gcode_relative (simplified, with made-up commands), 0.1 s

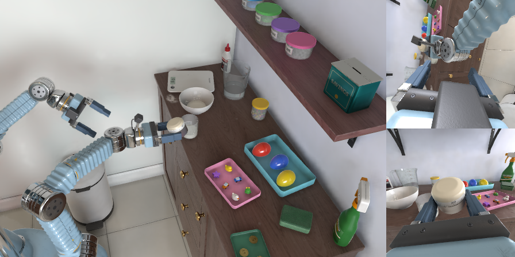R 437 -479 908, 42 -91 0, -89 -42 16, 66. L 370 -214 951, 2 -82 -57, -32 53 -79, 94. Camera -472 -723 1804, 71 14 -69, 20 -98 1

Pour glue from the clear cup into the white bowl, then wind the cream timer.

T1 G91 G1 X2.8 Y-23.1 Z-15.3 A5.1 B-0.9 C-2.8 S55.1
